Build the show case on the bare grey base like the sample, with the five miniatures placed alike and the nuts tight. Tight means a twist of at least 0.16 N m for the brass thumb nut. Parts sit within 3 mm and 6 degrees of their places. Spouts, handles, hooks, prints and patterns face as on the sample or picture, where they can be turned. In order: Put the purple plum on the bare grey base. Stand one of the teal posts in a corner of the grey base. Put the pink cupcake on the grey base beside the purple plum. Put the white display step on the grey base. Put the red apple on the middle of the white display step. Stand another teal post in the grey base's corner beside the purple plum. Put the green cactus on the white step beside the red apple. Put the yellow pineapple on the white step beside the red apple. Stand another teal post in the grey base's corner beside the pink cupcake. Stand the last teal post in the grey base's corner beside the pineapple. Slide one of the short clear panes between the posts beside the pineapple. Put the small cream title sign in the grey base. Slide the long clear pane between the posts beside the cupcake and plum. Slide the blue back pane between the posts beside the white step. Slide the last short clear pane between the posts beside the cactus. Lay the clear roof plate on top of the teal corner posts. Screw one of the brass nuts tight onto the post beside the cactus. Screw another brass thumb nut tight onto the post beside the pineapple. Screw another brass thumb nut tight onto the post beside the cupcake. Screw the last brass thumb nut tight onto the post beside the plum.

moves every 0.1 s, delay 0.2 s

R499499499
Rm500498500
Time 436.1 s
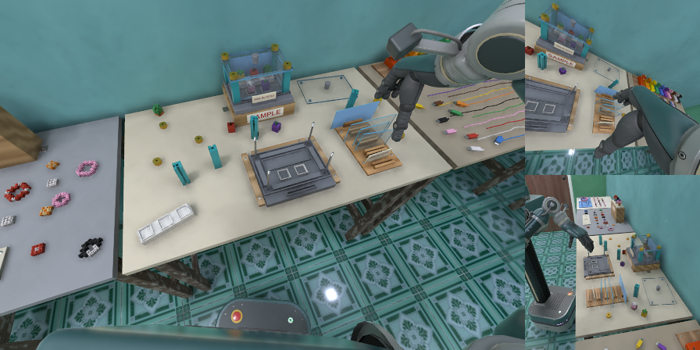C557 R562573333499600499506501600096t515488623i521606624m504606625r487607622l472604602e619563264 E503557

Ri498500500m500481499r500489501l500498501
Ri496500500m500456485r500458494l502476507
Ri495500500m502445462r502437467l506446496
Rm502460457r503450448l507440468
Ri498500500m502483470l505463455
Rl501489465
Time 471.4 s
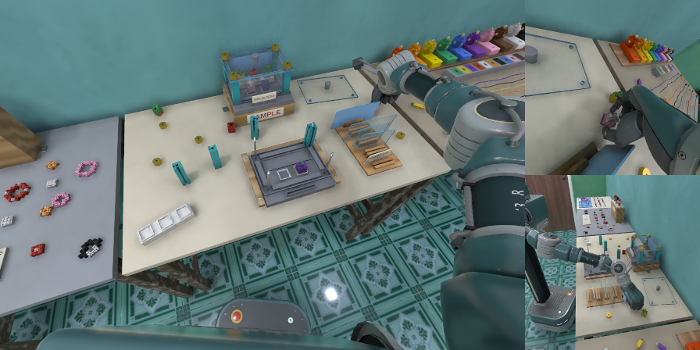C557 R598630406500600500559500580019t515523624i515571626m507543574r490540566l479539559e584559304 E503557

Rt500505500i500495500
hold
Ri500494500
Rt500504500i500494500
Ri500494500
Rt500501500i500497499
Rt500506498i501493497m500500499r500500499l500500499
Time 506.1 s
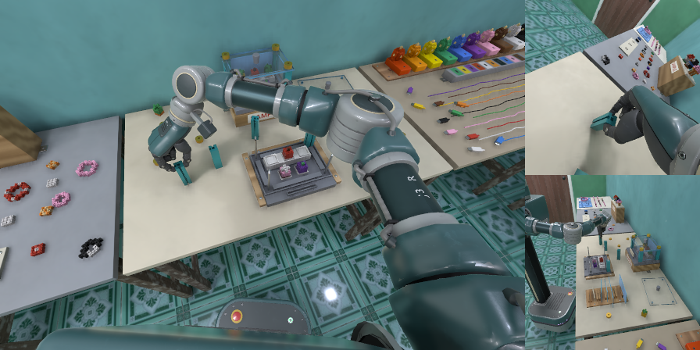C557 R446616332500600500411500455008t515530624i515561625m507544572r490540563l479540557e542565315 E503557

Rm500500497r500500497l500501498
hold
R500495499500501500500i503482493m500500497r500501497l500500498
R502487499500503500500e506490501
R511481499501506500500m500500497l500501498e516484502
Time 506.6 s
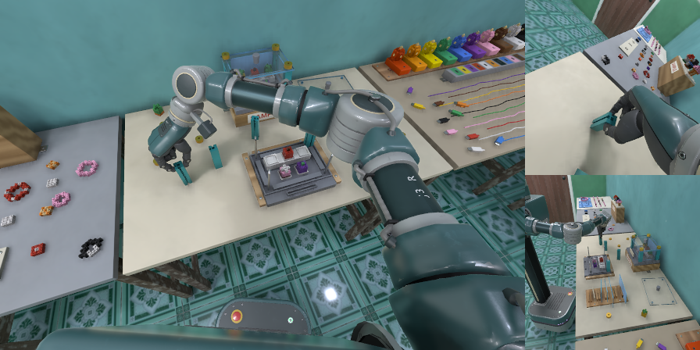C557 R446616332500600500411500455007t515530624i515561626m507544568r490540559l479541554e542565315 E503557

R527479500501511500500m500500497r499501499
R538481501500515500500
R541484501500517500500m500501498r500501499l500500499
R539487500500517500500e547487490
R536488500500517500500e541484489
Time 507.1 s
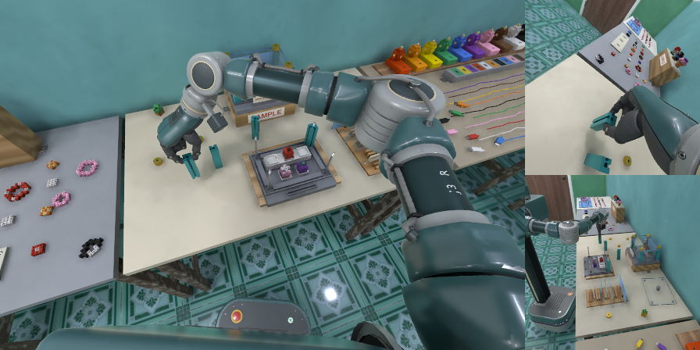C557 R456607332500600501405500469008t515530624i515561625m507544563r490541557l478542552e555558314 E503557

R533489500499518500500r499502499
R531490500500518500500
R531491501500517499500
R530490501500517499500
R529490501500518500500
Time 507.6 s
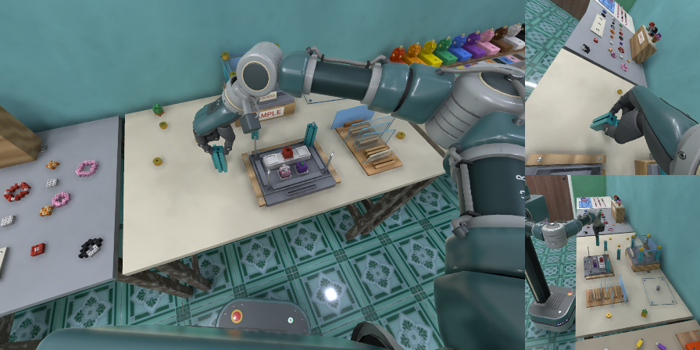C557 R476601333500600500400500502008t515530624i515561625m507545562r490543556l478542551e578550308 E503557

R528491500500518500500e527487482
R528491500500517499500
R527490500500517499500
R528491500500518500500
R528491500500518500500
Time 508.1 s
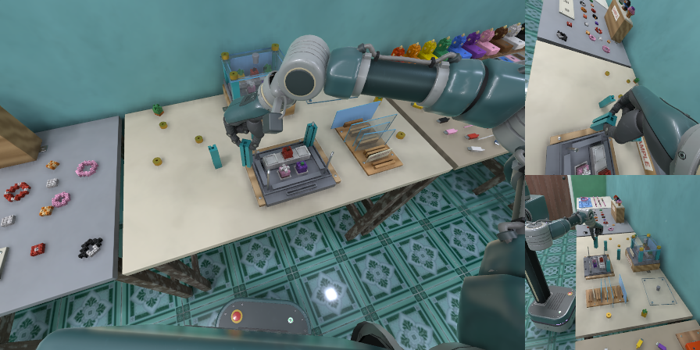C557 R492596334500600501406500534008t515530624i515561625m507545562r490543556l478542551e592544299 E503557

R529491500500517499500
R529490501500517499500
R529490501500518500500e518493479
R530490500500518500500
R531489500500517499500
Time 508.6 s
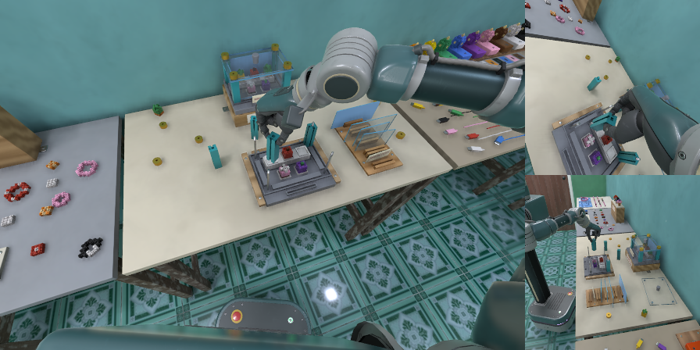C557 R508591335501600500422500563008t515530624i515561625m507545562r490543556l478542551e604541288 E503557

R532489501500517499500
R534489501500518500500
R537488501500518500500
R540488501500517500500
R541492501500516499500e516501471
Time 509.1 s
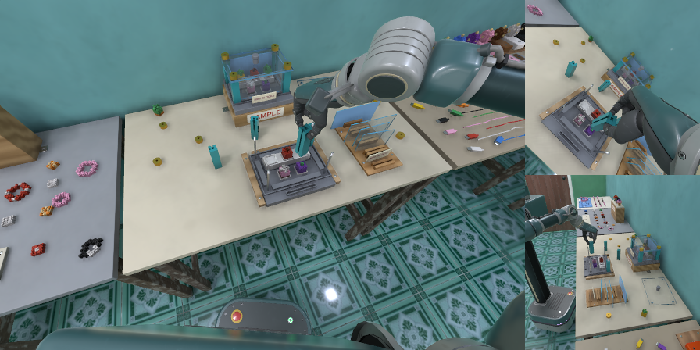C557 R526586336500600500448500585008t515530624i515561625m507545562r490543556l478542551e613539276 E503557

R533500500500512499500e511502477
R516510500500507499500
R504513500500503499500
hold
R498501499
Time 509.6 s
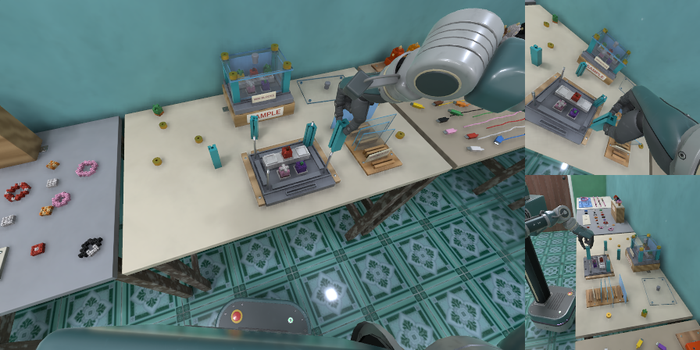C557 R544584337500600500470500596008t515530624i515561625m507545562r490543556l478542551e619540265 E503557

hold
hold
hold
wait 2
R499500499501501501500
R500501500
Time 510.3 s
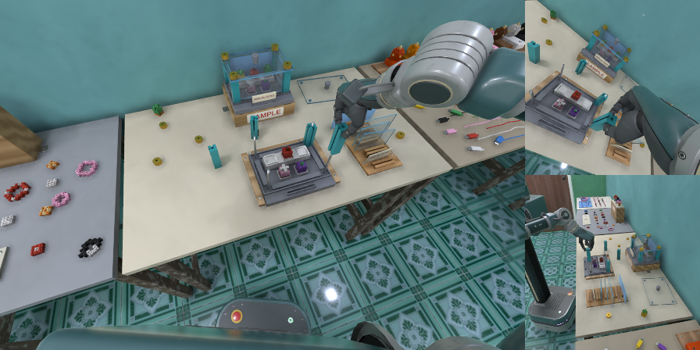C557 R544586337501600500471500596008t515530624i515561625m507545562r490543556l478542551e619541265 E503557

R500502500
R499502500
R499503500
R499504500
R499505499
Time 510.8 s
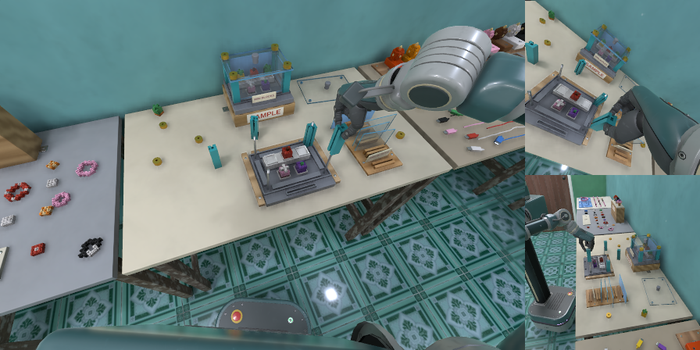C557 R544587337500600501472499596008t515530624i515561625m507545562r490543556l478542551e619541264 E503557

R499505498
R499503498
R499501499
hold
hold
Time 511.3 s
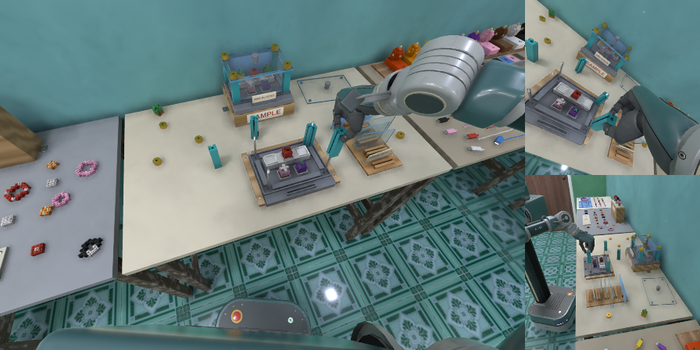C557 R544590337500600501472499596008t515530624i515561625m507545562r490543556l478542551e619542264 E503557

R498510499
R498521499
R499529499
R500531500501500501500
R499530499
R499527499e499507501
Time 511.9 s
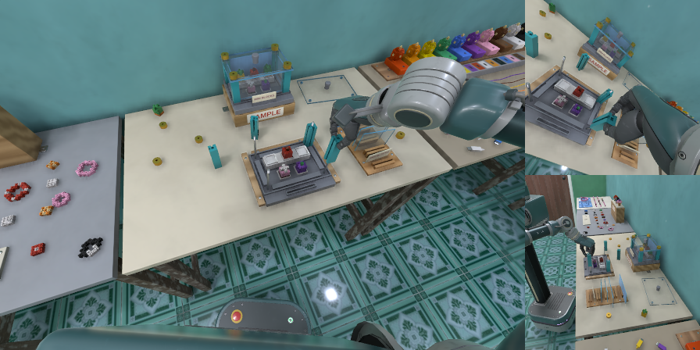C557 R544598337500600501472499596008t515530624i515561625m507545562r490543556l478542551e619545265 E503557

R498522499
R499517500
R499509499
hold
hold
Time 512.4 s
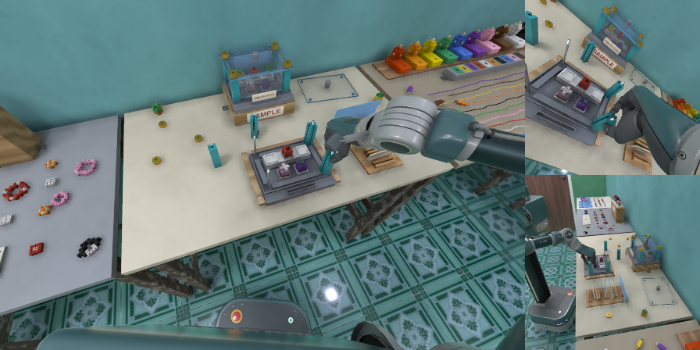C557 R544610337499600502472498596008t515530624i515561625m507545562r490543556l478542551e619549265 E503557

hold
R499500499t501510497i501491497
R499499499t500501500i500500501
Rt500499500i500501500
Rt500498500i500501500
Rt500498500i500501499
Rt500498500i500502500
Rt501495500i500507500m500499504r500498504l500499503
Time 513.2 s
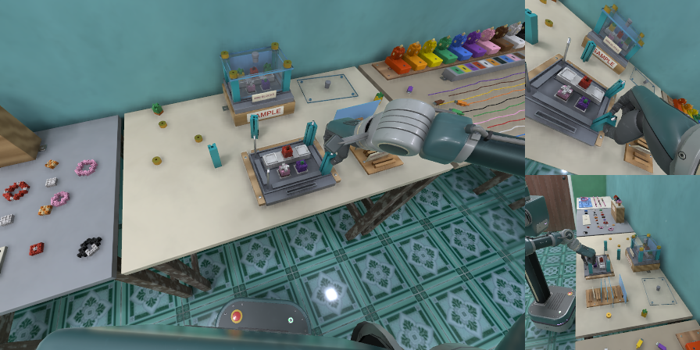C557 R544611337499600502472498596012t515527624i515563626m507545562r490543556l478542551e619549265 E503557

Rt501496500r500499503
Rt500498500m499499509r500498507l501498506
R499499500r500500504
R499494500m499500506r500500504l500500503
R499488499m500500502r500500502l500500502
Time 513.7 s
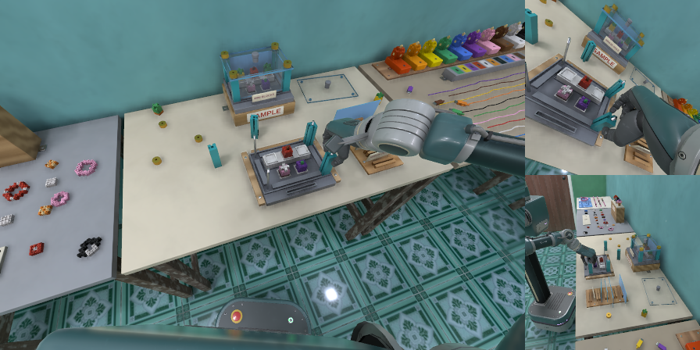C557 R544611337499600502472498596018t515523624i515570626m506543569r490541561l478540556e619549265 E503557

R499480498m500500502r500500502
R499474499
R499476499r500499501l501500501
R499482499
R499491499r500499501
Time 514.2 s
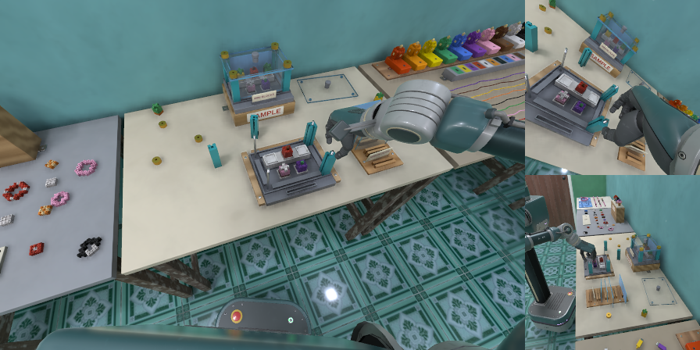C557 R544602337499600502472498596018t515523624i515570626m506543574r490541565l478539559e620547265 E503557

R499497499
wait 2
B500501503
B499504512
B498509525
B497514539
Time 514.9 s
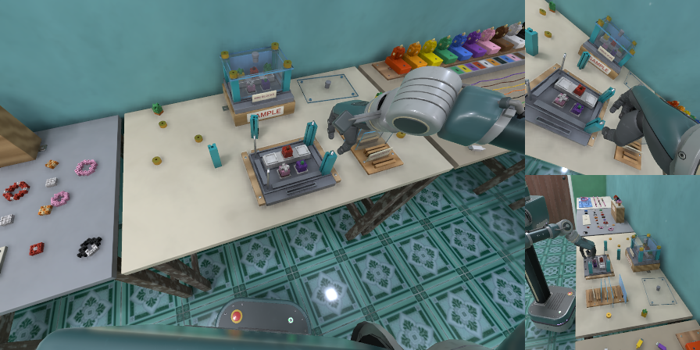C557 R544598337499600502472498596019t515523624i515570626m506543574r490540566l479539559e620545264 E503557

B497518552
B496521562
B495523568
R499499499 B494524572
B494525574
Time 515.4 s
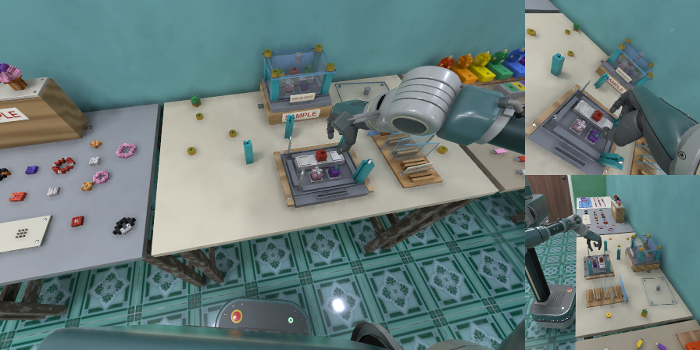C557 R544598337499600502472498596019t515523624i515570626m506543574r490540566l479539559e619545264 E503557

B494524573
B495523568
B495521561
B496518552
B497513540
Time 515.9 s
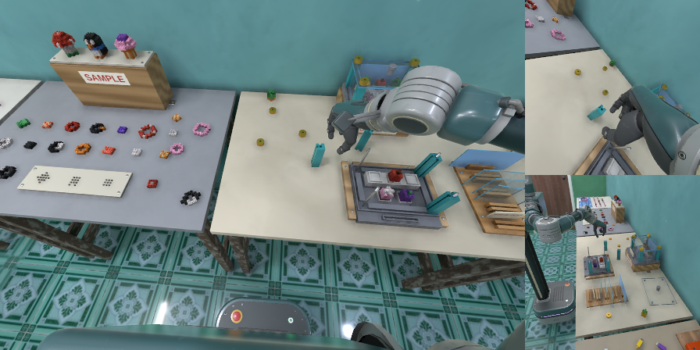C557 R544598337499600502472498596018t515523624i515570626m506543574r490540566l479539559e620545264 E503557

B499508527
B499504513
hold
hold
hold
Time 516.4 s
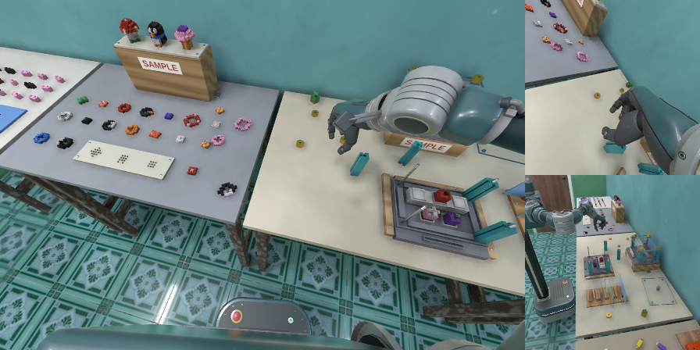C557 R545598337499600502472498596018t515523624i515570626m506543574r490540566l479539559e620545264 E503557

hold
hold
E489500
E464500
E430500
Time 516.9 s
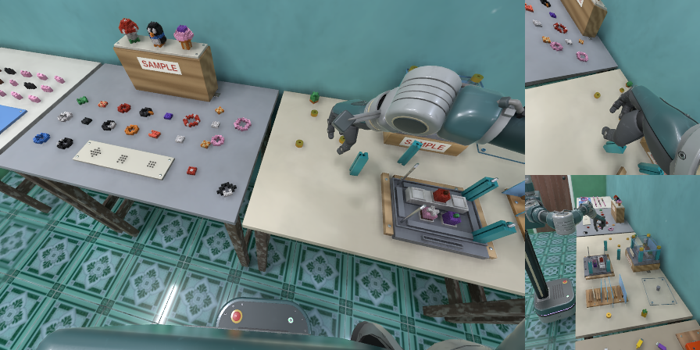C557 R544598337499600502472498596018t515523624i515570626m506543574r490540566l479539559e620545264 E503557

E398500
E376500
E368500
E376500
E398500
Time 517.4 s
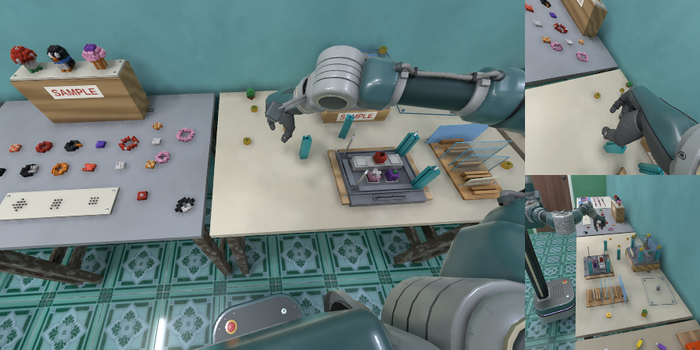C557 R502598346499600501438498579018t515523624i515570626m506543574r490540566l479539559e599545306 E482557

E433500
hold
hold
hold
hold
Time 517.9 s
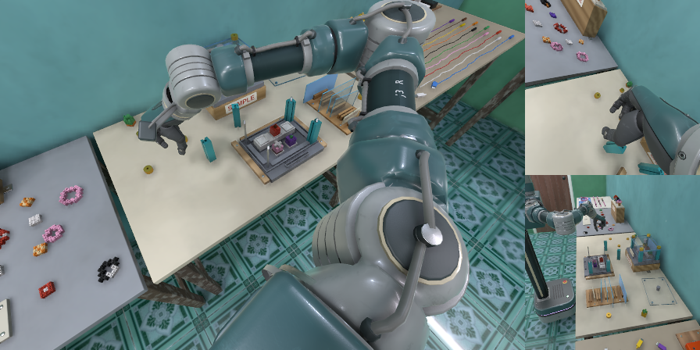C557 R447598332498600500408498539018t515523624i515570626m506543574r490540566l479539559e551545344 E453557

hold
hold
R493501505501500500500t500499500i500501500
R485503513502499500500t500498500i500502500
R475505522504498499500
R468507529506497499500
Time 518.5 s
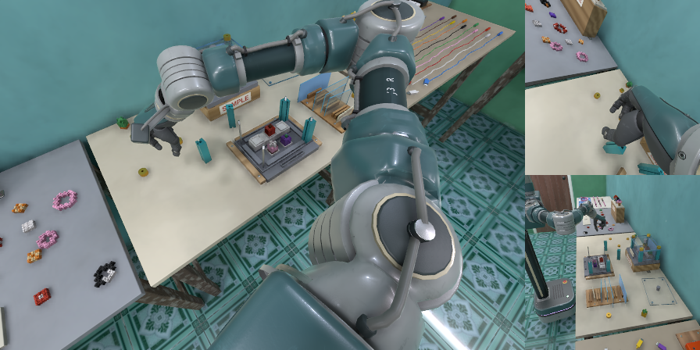C557 R444598332498600501407498538019t515523624i515571626m506543574r490540566l479539559e548545345 E452557

R464508532508496498500t500499500e466498505
R463508532509496498500e466498504
R463507532510495498500e464499502
R463508532511495498500
R463507533511495498500
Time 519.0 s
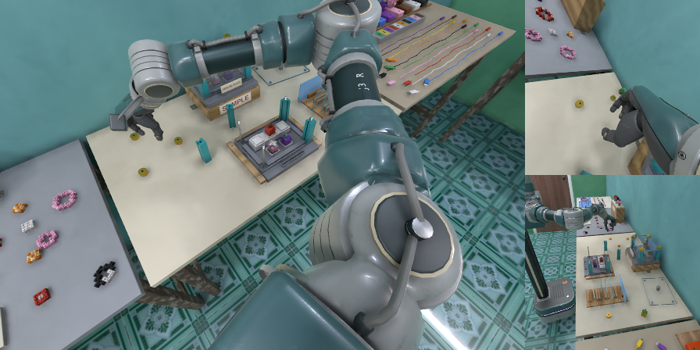C557 R428602348501599512405497532022t515521624i515572626m506543574r490540566l479539559e533545347 E452557

R464508533511495498500
R464509532511495497500
R464509532510495497500e459503492
R463509532509496497500
R463508533509496497500
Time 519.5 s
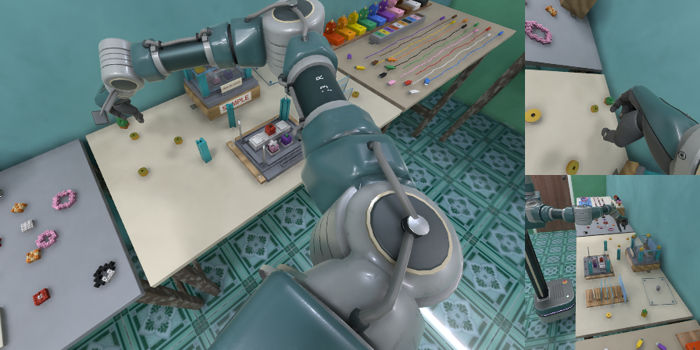C557 R408606367504595531402497522022t515521624i515572626m506543574r490540566l479539559e512546346 E452557

R466512531508496498500
R470516527507497498500
R482520517505498499500
R493519506503499500500e484512491
R500511501
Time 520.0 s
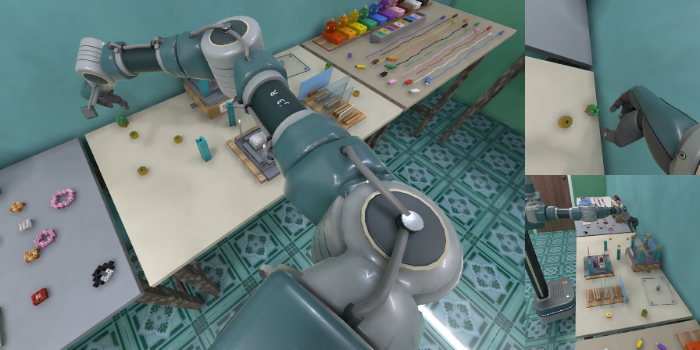C557 R390612385507590544401500515022t515521624i515572626m506543574r490540566l479539559e489551338 E452557

R501503498
hold
hold
hold
hold
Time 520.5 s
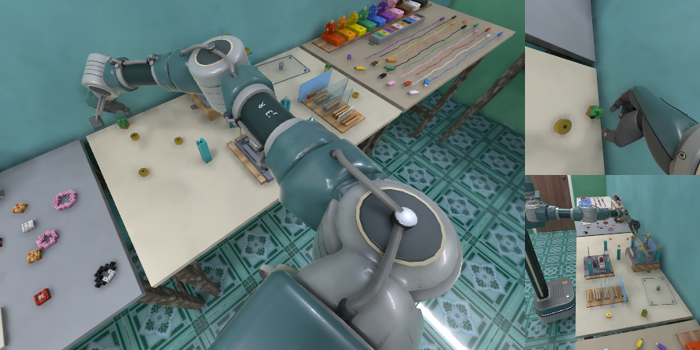C557 R388619387506588546401500514022t515521624i515572626m506543574r490540566l479539559e485556336 E452557

hold
R502499498
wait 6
R497504496501499500500
R493509494501497500500
R492516494500496500500
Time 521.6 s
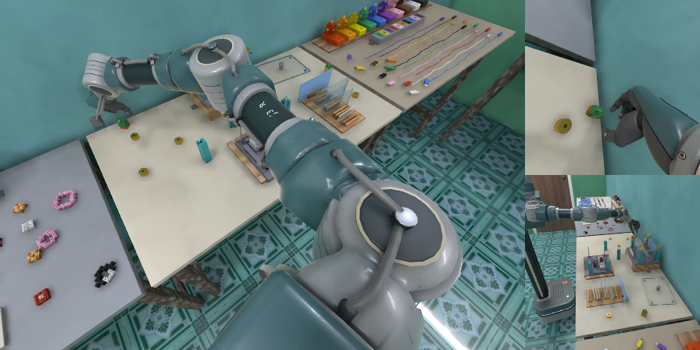C557 R388619387506588546401500514022t515521624i515572626m506543574r490540566l479539559e486556337 E452557

R494519495500497500500
R497518496500498500500
R499514497
R501508498
hold
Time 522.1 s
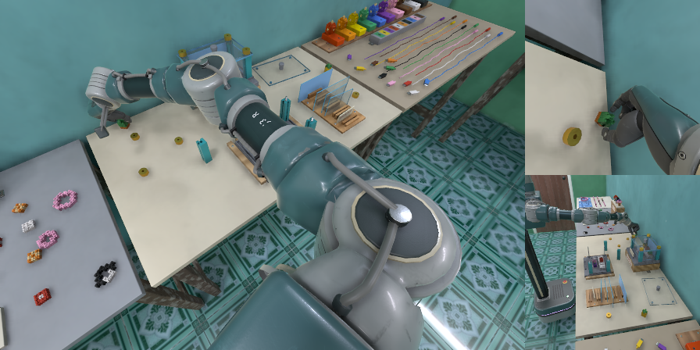C557 R385627385504588547400500508022t515521624i515572626m506543574r490540566l479539559e482561334 E452557

hold
hold
Rt500505500i499494500
hold
Rt500505500i500493500
Rt500504500i501493500
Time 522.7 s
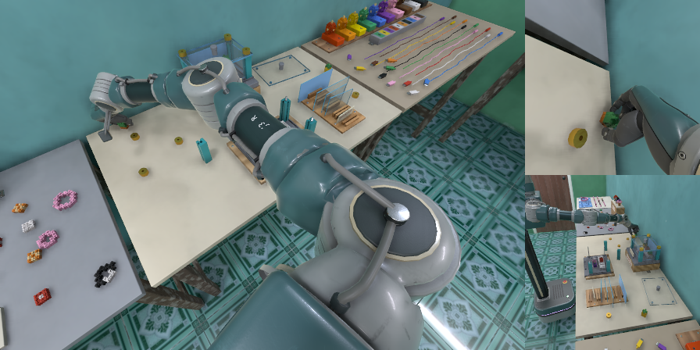C557 R385629385504588547400500508018t515523624i515570626m506543574r490540566l479539559e481563333 E452557

Rt500504500i501493500
Rt500504500i501493499
Rt500503499i500495498
Rt501508498i501491497m500500498r500500498l500500499
Rt502514496i502487496m500500497r500500497l500500497
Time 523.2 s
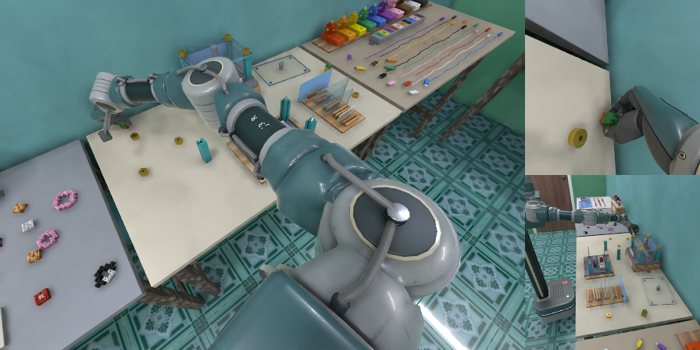C557 R385629385504588547400500508011t515527625i516562626m506543574r490540566l479539559e481563333 E452557

Ri502488496m500500497l501500497
Rt501514496i502487496m500500497r500500497
Rm500500497r500500497l501501498
Rm500500497l500500498
Rt501513497m500500497r500500497l500500498
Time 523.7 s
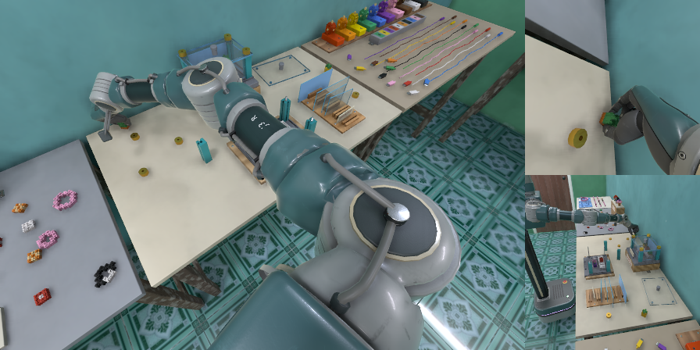C557 R385629385504588547400500508010t515528624i516561626m506543570r490540562l479539556e481563333 E452557

Rm500500497l500500498
R501495498m500500497r500501497l500501498
R503487498500501500500
R513481496500502500500m500501497l500501498
R529481492500504500500
R541484489500505500500r500501499l500501499e543477522
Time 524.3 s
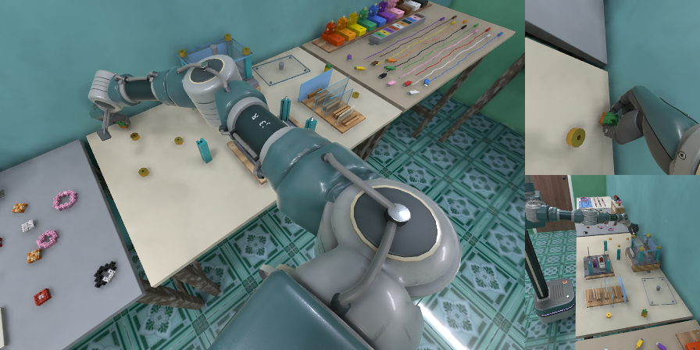C557 R385627385504588547400500509010t515528624i516561626m506544565r490541558l478541552e482561334 E452557

R546487488500506500500
R548490488500507500500
R549493489500508499500r500502499
R548491491500509500500
R548491493500509500500
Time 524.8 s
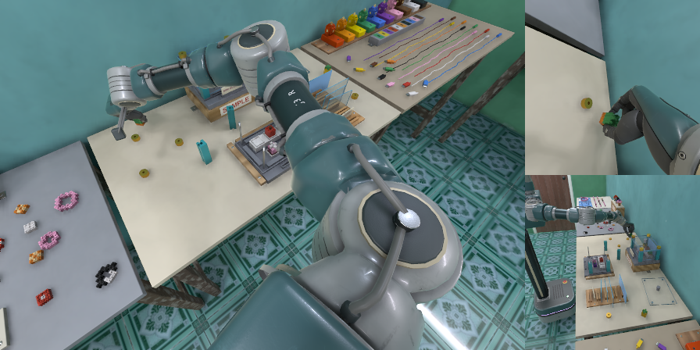C557 R405621380508588546402499518010t515528624i516561626m506545563r490542556l478542551e505553345 E452557

R549492494499509499500
R549492495499510499500
R549491496500510499500
R549491498500510499500
R549492498500511499500
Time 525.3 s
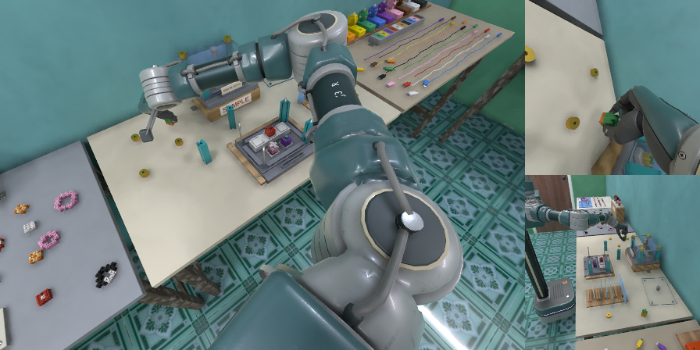C557 R432617377516588544406499534010t515528624i516561626m506545563r490543556l478542551e528551348 E452557

R549492498500511499500
R548492499500510500500e538495490
R548491500500510500500
R548491500500510499500
R549492499499510499500
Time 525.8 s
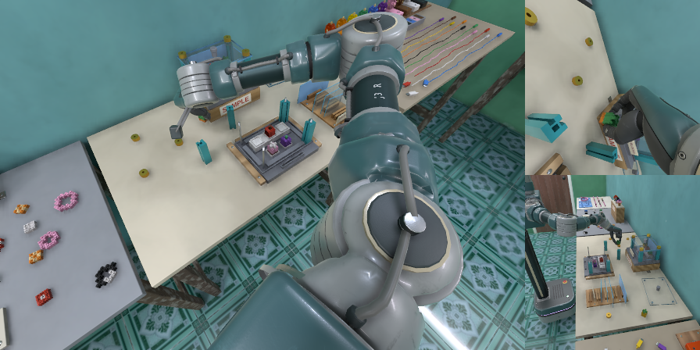C557 R458612376524588540414499552010t515528624i516561626m506545563r490543556l478542551e550549345 E452557

R549491499500510500500
R548491500500510500500
R548491500500509499500
R548492500500508499500
R549494499500508499500t502514496e537510470
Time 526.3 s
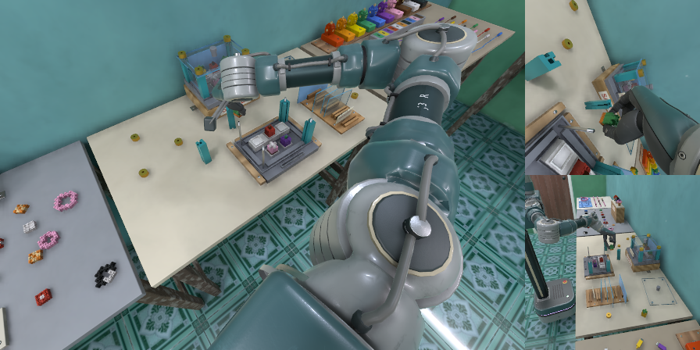C557 R485607377530589535426499567010t515528624i516561626m506545563r490543556l478542551e571550335 E452557

R549497499500507499500e535513467
R543507500500507500500e529511471
R533523500500506500500e518506479
R520531499500504499500
R508527499500503499500
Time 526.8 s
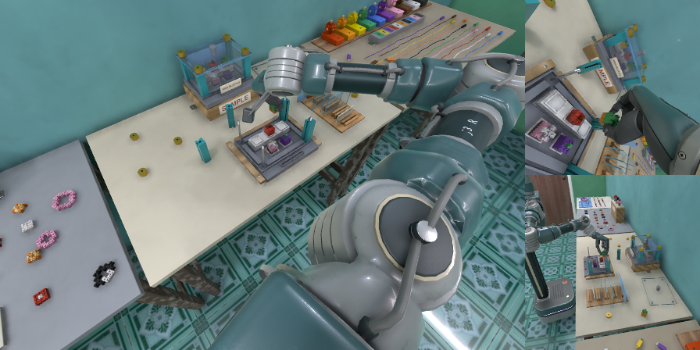C557 R511605377535589530436500577010t515528624i516562626m506545563r490543556l478542551e589554320 E452557

R502517499
R499507499
hold
R500499499
hold
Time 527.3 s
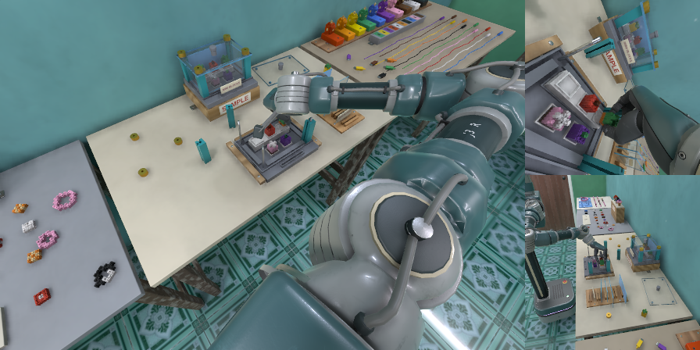C557 R516617377538588528439501579010t515528624i516562626m506545563r490543556l478542551e591555318 E452557

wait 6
R499500499
hold
hold
hold
R498500497
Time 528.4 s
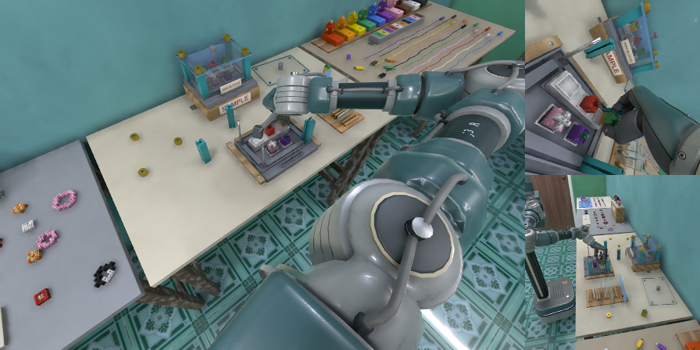C557 R516617377538588528439501579010t515528624i516562626m506545563r490543556l478542551e590555319 E452557

R496501496
R495501497
R496501497
R498502497
R499502498500500501500
R500503501
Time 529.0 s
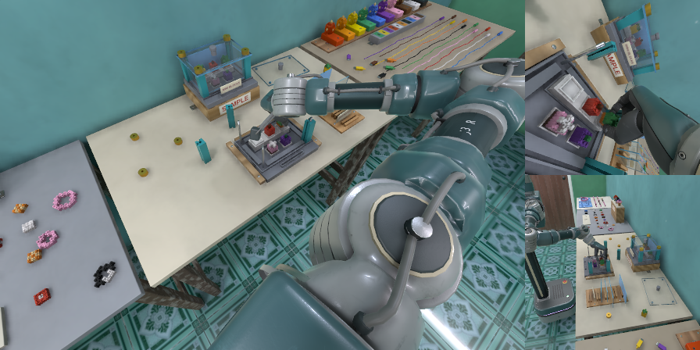C557 R515618376538588528439501579010t515528624i516562626m506545563r490543556l478542551e589554320 E452557

R502504503
R501505501
R499504498
R499502497
hold
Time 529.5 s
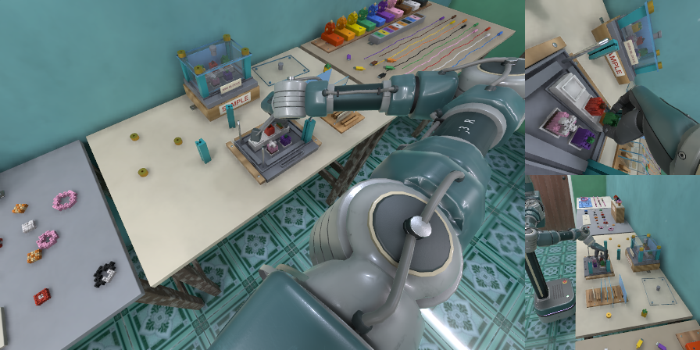C557 R515620377537589528439500579010t515528624i516562626m506545563r490543556l478542551e589554320 E452557

R500501499
hold
Rt501510498i501490497
R500500499t500503499i500497499
Rt500499500i500501500
R500499499t500499500i500501500
Rt500499500i500502500
Rt501498500i500502500
Rt501495500i500506500m500500502r500499501l500499501
Rm500498504r500499502l500500503
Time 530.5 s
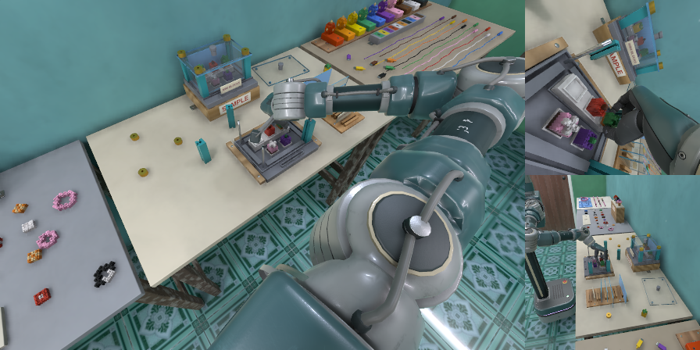C557 R514621377537589528439500579013t514526624i515564626m506545563r490543556l478542551e589554320 E452557

Rt500499500m500499507r500498506l501498505
R500498499t500502500m500499507r500499504l501499503
R500492499m500500503r500498506l501498504
R500483499m500500502r500499505l500499504
R500472498m500500502
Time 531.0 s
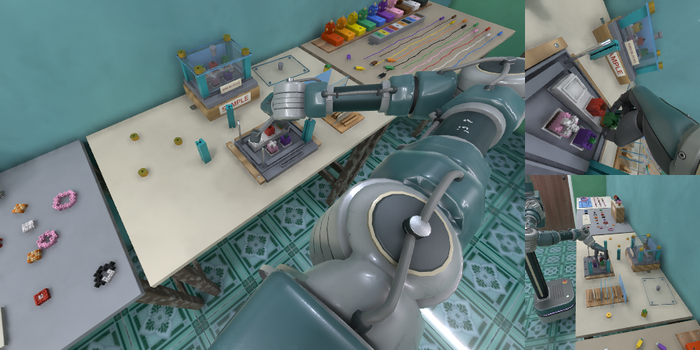C557 R515620377537589528439500579018t515523624i515570626m506543571r490541561l478540555e589554320 E452557

R500463498l500500502
R500457498m500500502e504503495
R500455499m500501502e502505497
R500455499
R500456499
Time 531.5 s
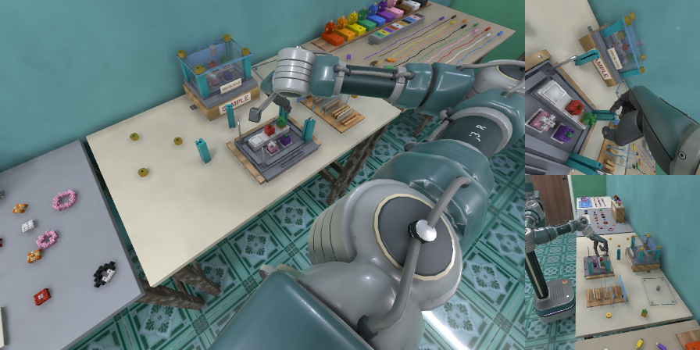C557 R514602377537589528439500579017t515524624i515570626m506543573r490540565l478539560e591554318 E452557

R501457498
R500459498
R500468499
R500479499
R500489499
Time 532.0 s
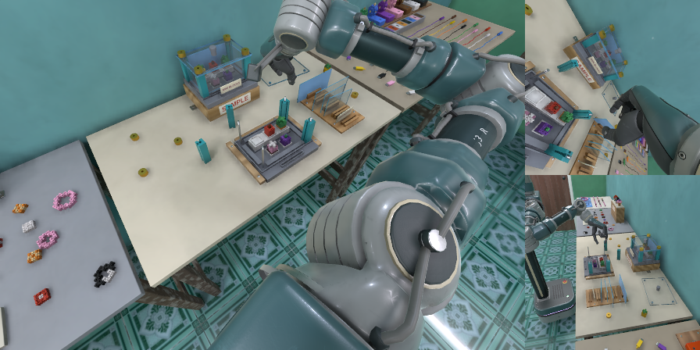C557 R514579376537589528439500579018t515524624i515570626m506544574r490540566l478539560e589555320 E452557

hold
hold
hold
B500499499
B499495499
B498490500
